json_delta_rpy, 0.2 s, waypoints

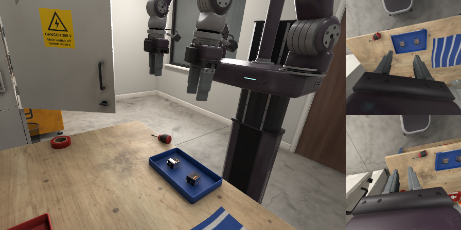R 342 -222 252, 0 0 -100, 0 100 0, 26. L 396 58 243, 5 -5 -100, 36 93 -3, 56. Camera 771 402 370, -61 -71 -36, -77 63 7

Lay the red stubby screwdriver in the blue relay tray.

{"right": {"position": {"x": -4.7, "y": 1.5, "z": -22.9}, "rotation": {"roll": 0.0, "pitch": -0.1, "yaw": 0.0}}, "left": {"position": {"x": -4.3, "y": -12.3, "z": -16.9}, "rotation": {"roll": -1.1, "pitch": -1.6, "yaw": -9.5}}}
